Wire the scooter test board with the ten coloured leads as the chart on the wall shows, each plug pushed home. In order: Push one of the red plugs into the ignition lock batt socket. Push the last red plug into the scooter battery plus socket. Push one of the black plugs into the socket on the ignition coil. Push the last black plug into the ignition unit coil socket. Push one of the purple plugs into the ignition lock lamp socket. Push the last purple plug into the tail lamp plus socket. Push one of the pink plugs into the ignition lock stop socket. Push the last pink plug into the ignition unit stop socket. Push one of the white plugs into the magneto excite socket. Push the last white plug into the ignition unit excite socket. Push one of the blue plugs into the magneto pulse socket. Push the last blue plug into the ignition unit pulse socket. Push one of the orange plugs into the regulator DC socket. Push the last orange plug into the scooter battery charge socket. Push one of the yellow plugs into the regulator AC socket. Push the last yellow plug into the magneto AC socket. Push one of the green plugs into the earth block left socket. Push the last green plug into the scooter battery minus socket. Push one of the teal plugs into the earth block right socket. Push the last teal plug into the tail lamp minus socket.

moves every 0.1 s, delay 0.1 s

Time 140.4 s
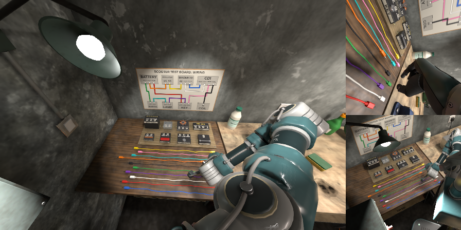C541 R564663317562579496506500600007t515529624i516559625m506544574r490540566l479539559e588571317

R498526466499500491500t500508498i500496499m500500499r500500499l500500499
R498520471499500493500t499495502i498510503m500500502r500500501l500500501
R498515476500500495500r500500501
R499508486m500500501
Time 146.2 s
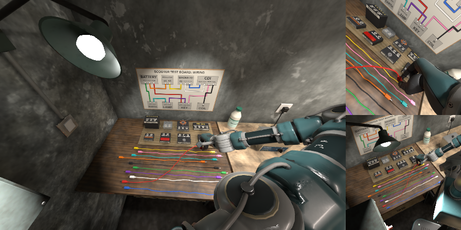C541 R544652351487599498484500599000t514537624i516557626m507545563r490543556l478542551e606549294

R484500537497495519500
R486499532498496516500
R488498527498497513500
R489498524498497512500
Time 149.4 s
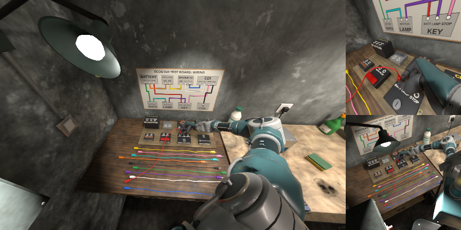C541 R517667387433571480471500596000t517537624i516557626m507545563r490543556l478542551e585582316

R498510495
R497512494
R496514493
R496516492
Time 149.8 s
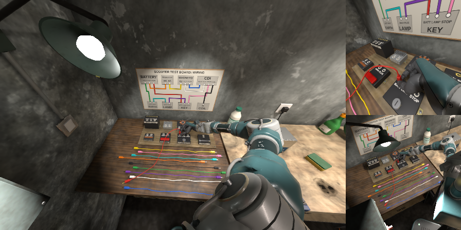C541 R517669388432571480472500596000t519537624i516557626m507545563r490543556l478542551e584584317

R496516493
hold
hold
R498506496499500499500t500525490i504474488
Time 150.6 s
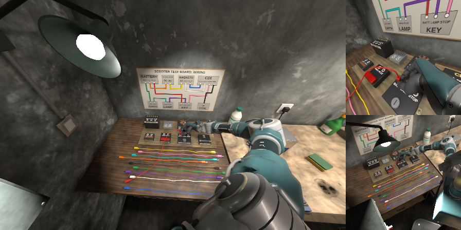C542 R520666387432571481472499596001t518535624i516557626m507545563r490543556l478542551e587581315

R502457492500499499500t500497500i500504500m500500502r500499501l500499501
R486463479500498499500t498498500m500501504r500499502
R471476468m500499507r500498506l500499504
R462489461500498500500t498500500m500499504r500499505
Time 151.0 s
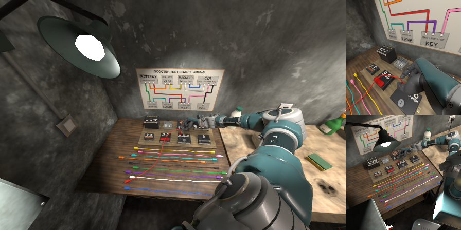C542 R515651380433572480471499596005t517533624i516561626m507545567r490541558l478541552e592568313

R460498460t498500500m500498505l501499506
R460503459500497499500m500499504r500500502
R460506459r500500502l501499504
R460509459501497500500m499500502r500500502
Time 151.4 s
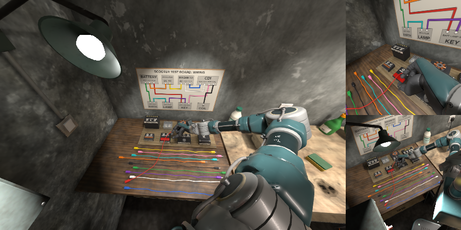C542 R500651366434572478468499595005t515533624i516561626m507543573r490541563l478539558e592568313

R462512458r500500502
R462511460500498499500r500500502
R462512460500498499500e491537494
R460512460501498499500r500500501e489541492
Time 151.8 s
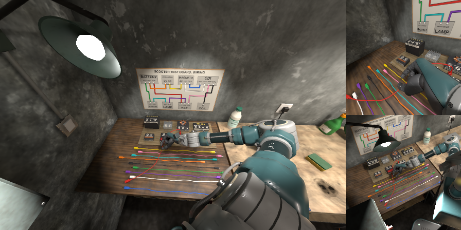C541 R481657347436573476464499593005t515533624i516561626m506543574r490540565l479539560e590584311

R462513459500498499500e486542491
R461512460e482540492
R462513461500498500500e479540490
R462514461501497500500
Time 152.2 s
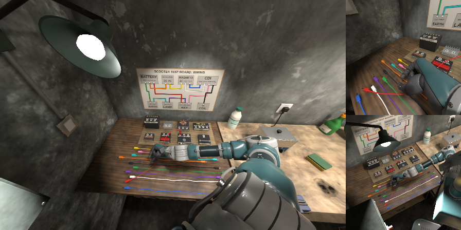C541 R465662331437574475462500592005t515533624i516561626m506543574r490540566l479539560e582603307

R463516461500498499500
R466517464500498499500
R470518469
R475517474
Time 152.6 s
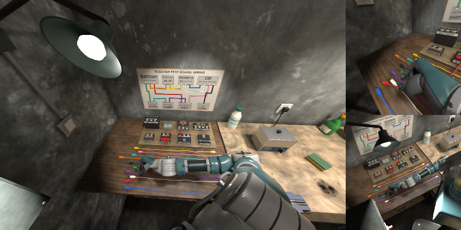C541 R450669316439574473459500591005t515533624i516561626m506543574r490540566l479539560e572619300

R481514479500499499500e483517490
R490508488e491507497
Re498501500
R500500499
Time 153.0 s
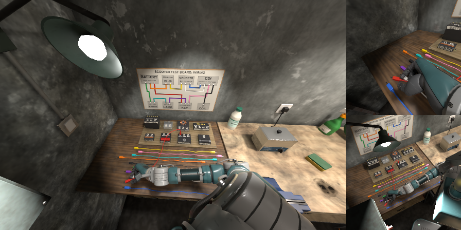C541 R445673311440575472458500591005t515533624i516561626m506543574r490540566l479539560e567624297

hold
R498500498
R487502497501501501500
R476505497501502501500
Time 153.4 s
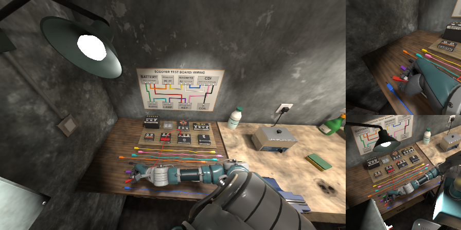C541 R443674310439574473459500591005t515533624i516561626m506543574r490540566l479539560e565625296

R478511497
R488514498500501500500
R499510499
R505504501
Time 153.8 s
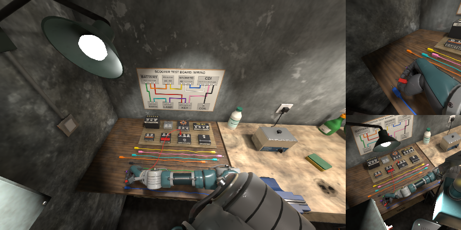C541 R437678310438574474460499592004t517533624i516561626m506543574r490540566l479539560e559630293

R508503502
R508503503t497500500i499500499
R505504501e503497503
R500505499e500500502
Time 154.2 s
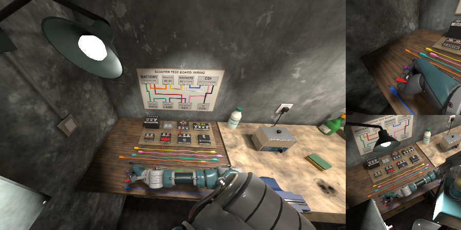C541 R439678311438574474460499592003t517533624i516560625m506543574r490540566l479539560e560629294

Rt496499500i499502500e499501501
Rt497503500i500499500
Rt498508498i501494498m500500498r500500498l500500498
Rt499513496i502488496m500500497r500500497l501500497
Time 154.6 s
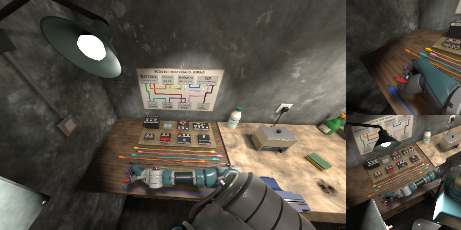C541 R439678311438574474460499592002t518534624i516559624m506543574r490540565l479539559e560628295

R500504499t498511496i501490497m500500497r500500497
R500500499t498509497i501493498m500500497r500500497l501501497
R500497500t498508498i501495499m500500497r500500497
R500496500t498506498i501496499m500500497l500500498
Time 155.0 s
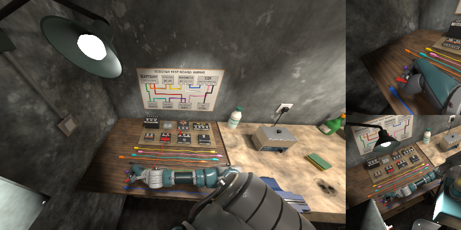C541 R439677311438574474460500592000t517535624i516558625m506544570r490540561l479540555e560628295

Rt499502500i500499500m500500497r500501497l500500498
Rt500501500m500500497r500501498l500501498
Rm500500499r500501500l500501500
Rt501500500i500500499m500500501
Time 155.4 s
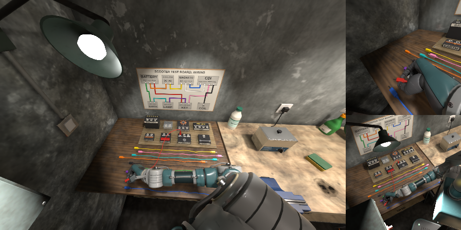C541 R439677311438574474460500592002t516535624i516559625m506544566r490541559l479540553e560628295

Rm500500503r500500502l500500502
R500499499i500501500r500500503l500499502
Rt500502499i500499500m500500502l501499502
Rt499503499i500497500r500500501
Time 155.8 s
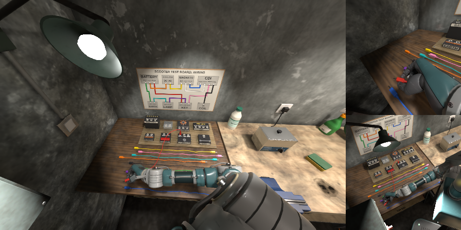C541 R439677311438574474460500592003t517534624i516560625m506544569r490541562l478540556e560628295

Rm500500499
Rr500500499l500500499
Ri500497499
hold
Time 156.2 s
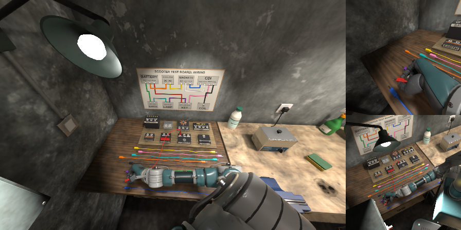C541 R439677312438574474460500592002t516535624i516559625m506544569r490541562l479540556e560628295

Rt500501500i500499500m500500501
R500499499r500500501l500500501
Rt500501500m500500502
Rr500500502
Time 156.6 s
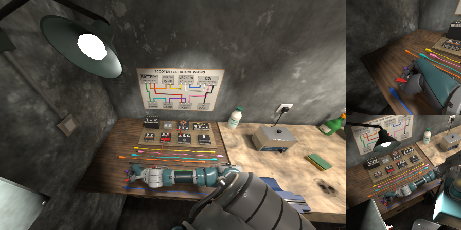C541 R439676312438574474460500592002t516535624i516560625m506544569r490541562l478540556e560628295

Rm500500502l501500501
Rt500501500i500499500
Rt500503499i500498499r500499501l500500501
Rt501507498i501493498
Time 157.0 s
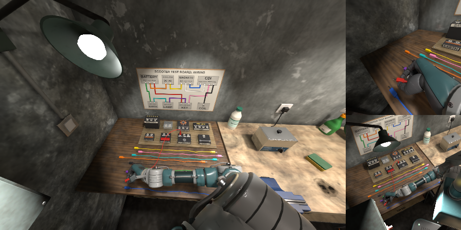C541 R439676312438574474460500592002t516535624i516559625m506544571r490541564l479539557e560628295

Rt501513496i502488496m500500497r500500497l500501498
Rt501515495i502486495r500500497
R500499498m500500497r500500497l501501498
Ri502486495m500500497r500500497l500501498
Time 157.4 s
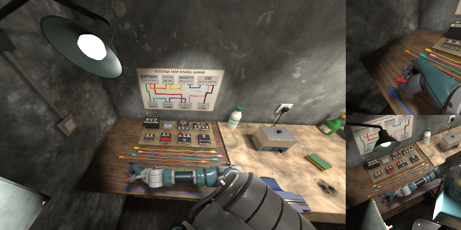C541 R439676312438574474460500592000t516536624i516558625m506544569r490540561l479540555e560628295

Rt502514495m500500497l500501498
Rm500500497r500501497l500500498
R500498499m500500497l500501498
R500490500501500499500
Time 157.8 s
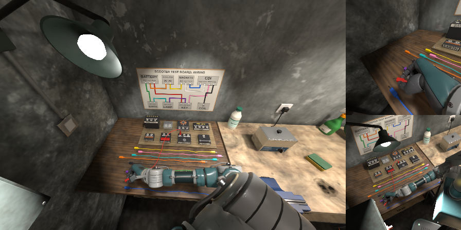C541 R439676311438574474460500592000t516536624i516558625m506544565r490541558l478541553e561628295

R499479501502500496500m500501498r499501499l500500498
R499467502504501492500
R499459503506501487500t502515495i503484494r500501499l500500499e488488525
R500455508507501484500t502519493i504481492r500501499e482485530
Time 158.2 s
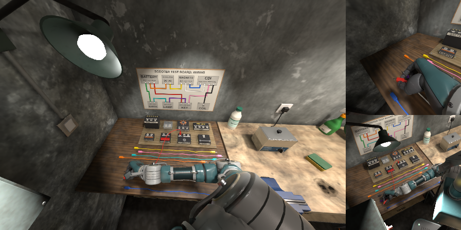C541 R439666313444580477461499592000t516536624i516558625m507545563r490542557l478542551e560626299

R502455515508501483500t502522491i504478490
R505461525508500483500t502525489i503475488
R507468533508500483500t504527487i502472485
R508475539508501483500t506530485i504470483
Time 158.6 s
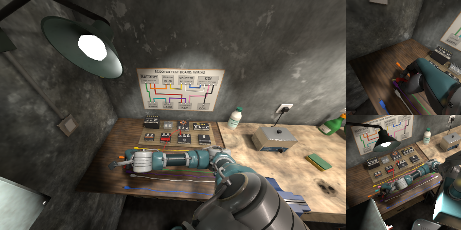C541 R442650322466593487461498592000t515537624i518558625m506545563r490543556l478542551e551620311

R508479540508501483500t505523490i503476489m500500499
R508481540509501483500t504515495i502484494r500501499
R509482540509500483500t503513496i502487495e485478521
R509483541509500483500i502486495
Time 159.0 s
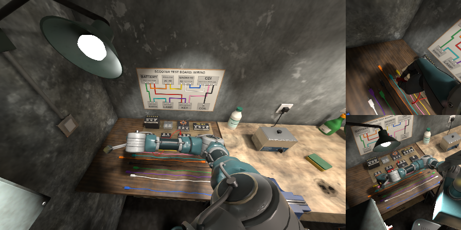C541 R447641342493600501461497592000t517536624i516558625m507545562r490543555l478542551e542609323

R510485542510501484500t501514495
R509489542510501484500t501516494i502485494
R509493542509500484500t501519493i503481492
R510496543509500484500t502522491i504478490
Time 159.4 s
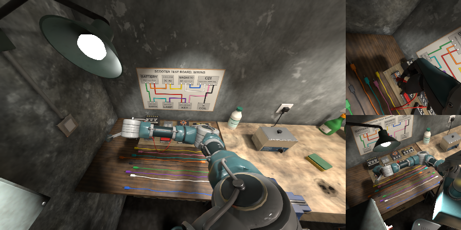C542 R452636361517598514461494592000t518537624i516558625m507545562r490544555l478542550e537602328

R510499543510500484500t502525489i505475488
R510500543510500484500t502528487i505473486
R510500543510500484500t503530485i506470484e487487507
R510500543510500484500e486487506
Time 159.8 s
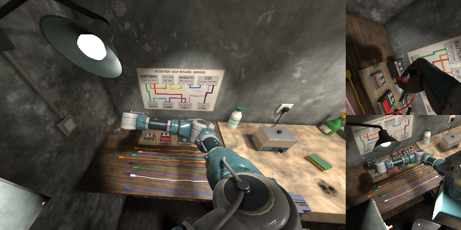C542 R457636378537590525459492591000t518537624i516558625m507545562r490544555l478542550e533598330

R510501543511499484500e485490504
R510502541510499485500
R510504538509499487500
R508507531506500493500
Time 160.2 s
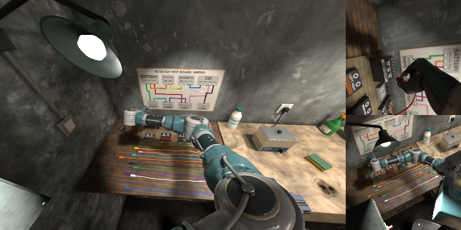C542 R462636397556574537456489589000t518538624i516558625m507545562r490544555l478542550e527594332

R506510522502500498500
R504506511
Rt501526488i505472486
Rt500519492i503480491
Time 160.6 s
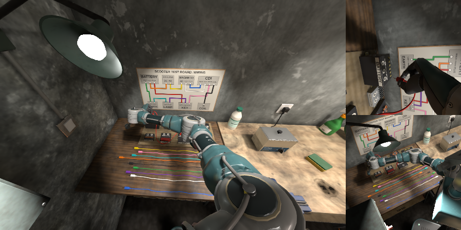C542 R465639406559571539456488589000t518537624i516558625m507545562r490544555l478542550e523594332

Rt499512496i502486495
hold
hold
Rt501514495
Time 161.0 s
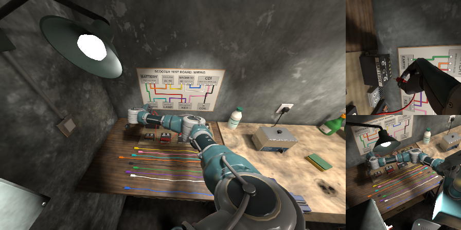C542 R465639406559571539456488589000t517536624i516558625m507545562r490544555l478542550e524594332

R500500499
R502505501499500498500
R504511504496500495500
R504516506494500494500
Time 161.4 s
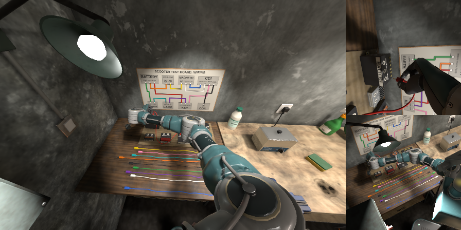C542 R466642407561570537455492589000t517536624i516558625m507545562r490544555l478542550e522594332

R503518505494500494500
R501513502496500496500
R501505499498500498500
hold
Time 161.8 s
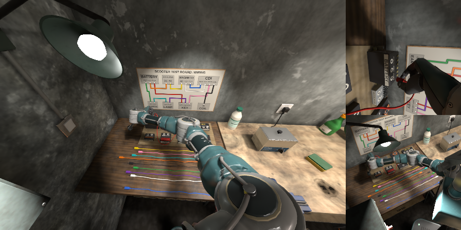C542 R467647408566568532455501589000t517536624i516558625m507545562r490544555l478542550e518595331

hold
hold
hold
R499502499
R499505499
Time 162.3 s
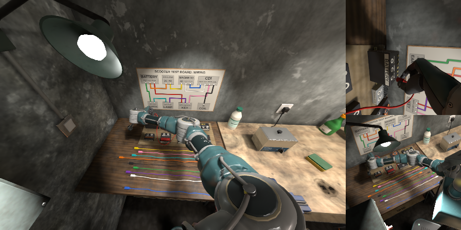C542 R467647408566568532455501589000t517536624i516558625m507545562r490544555l478542550e518595331

R500504498
hold
hold
hold
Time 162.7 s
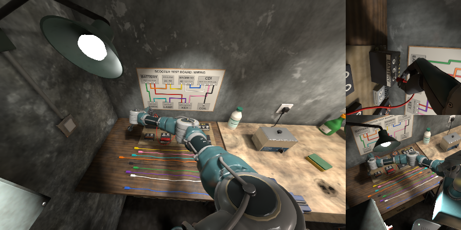C542 R467649409566568532455501589000t517536624i516558625m507545562r490544555l478542550e517595330

hold
hold
R501502499
R501505499
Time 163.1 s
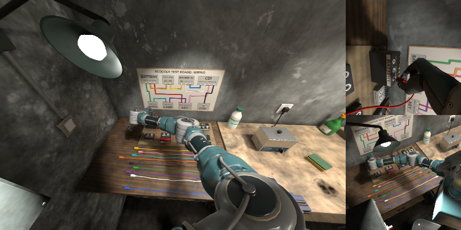C542 R467649409566568532455501589000t517536624i516558625m507545562r490544555l478542550e517595330

R501505498t501515495i503484494m500500501
R501505498t502518493i504481492
R501504499t502522491i504478490
R501505498t502524490i503475488
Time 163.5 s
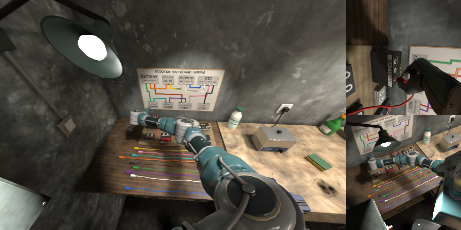C542 R467650409566568532455500589000t516537624i519558625m507545563r490544555l478542550e516596330

Rt503527487i502472485
Rt505530485i505470483
Rt506530486
hold
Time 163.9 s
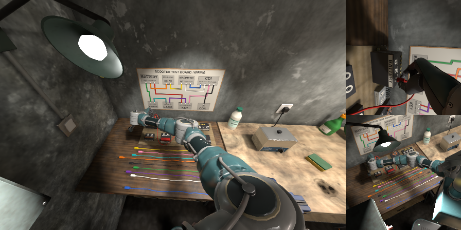C541 R467651409565568533455500589000t515537624i516557625m507545563r490544555l478542550e516596330

Rt504523490i504477489
R501501498t502508497i502492497
R500499499500500500500t500499500i500501500
Rt500499500i499501500
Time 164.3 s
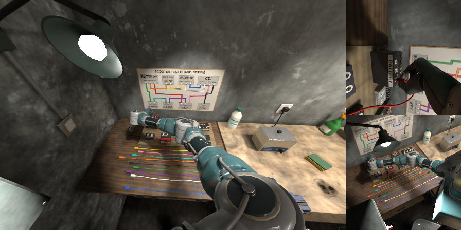C541 R467651409566568532455500589000t515537624i517558625m507545563r490544555l478542550e516596330

R501499499501500500500t500499500i499502500
R503498499503500500500t500499500
R505497499506500501500
hold
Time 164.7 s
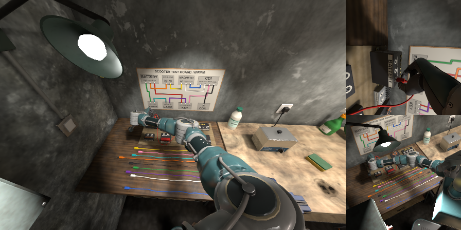C542 R468651409565567534455498589004t515534624i516560625m507545563r490544555l478542550e518597330

hold
hold
hold
hold
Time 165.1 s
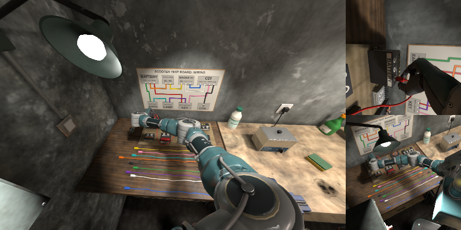C542 R468650409565567536455495589004t515534624i516561625m507545563r490544555l478542550e519597330

hold
R500498497
hold
hold
hold
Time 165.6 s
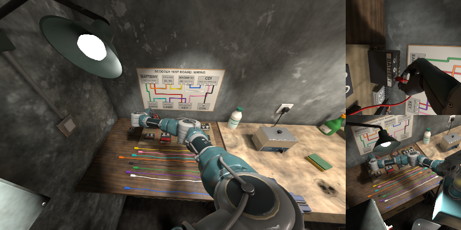C542 R468650409565567536455495589004t515534624i516561625m507545563r490544555l478542550e519597330

R500499499t500504500i499502500m500499511r500497511l501497509
R499499500
Rr500498508
Rt501503499i501496499
Rt502514495i502485496m500500499r500500498l500500499
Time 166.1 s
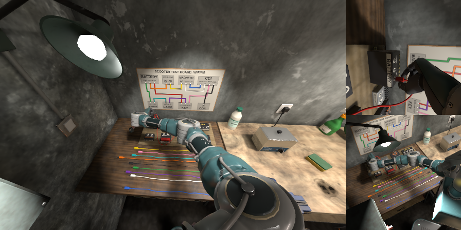C542 R468650409565567536455495589003t514535624i515563625m507544574r490540566l479539559e518597330

Rt504526489i505475490m500500497r500500497l501500497
Rt505533483i506470485r500500497
Rm500500497r500500497l501501497
Rt505533483m500500497r500500497
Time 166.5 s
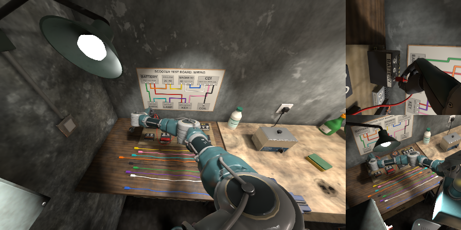C542 R468650409565567536455495589000t515537624i516558624m507544571r490540563l479539557e518597330

Ri506471484m500500497r500500497l500500498
Rm500500497r500500497l500500498
R501502498
R502505496m500500497r500501497l500501498
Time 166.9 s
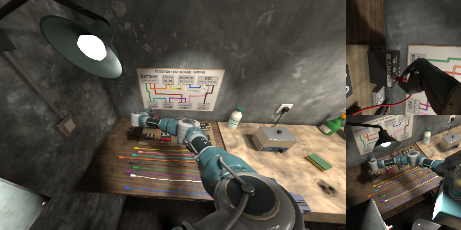C542 R468650409565567536455495589000t515538624i516558624m507544568r490540560l479540554e518597330

R502508495
R503511495500500499500i506470484m500500497
R502513495m500501498r499501499l500501499e499502498
R503513496
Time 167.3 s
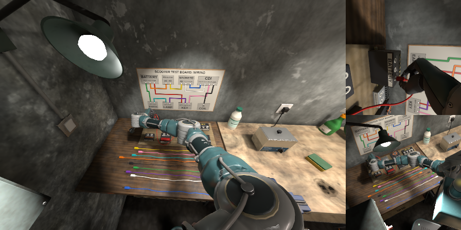C541 R468652409565566537455494589000t513539623i516559624m507544564r490541557l479541552e518597330

R503511496
Ri506468483r500502499
Rt508530485i507468483
Rt507530484
